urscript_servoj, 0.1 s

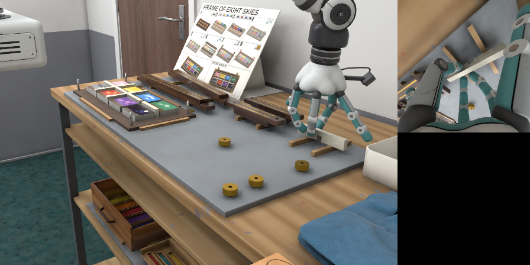R joints 25 65 62 5 55 152, 678 -268 50, 0 9 -100, -100 1 0, 22, tips 0 -19 146, 113 -37 129, 11 15 147, -11 15 147, -113 -37 129. Torso joints 776. Base. Camera -13 -855 369, 51 78 -36, 83 -55 0
servoj([0.4394, 1.1350, 1.0893, 0.0952, 0.9551, 2.6513])
rq_move(220)
set_thumb([0.000, -0.019, 0.146])
set_index([0.113, -0.037, 0.129])
set_middle([0.011, 0.015, 0.147])
set_ring([-0.011, 0.015, 0.147])
set_little([-0.113, -0.037, 0.129])
set_torso([0.776])
set_base([0.000, 0.000, 0.0000])

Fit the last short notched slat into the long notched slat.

rq_move(234)
set_thumb([0.000, -0.015, 0.146])
set_middle([0.008, 0.011, 0.147])
set_ring([-0.008, 0.011, 0.147])
set_little([-0.113, -0.036, 0.129])
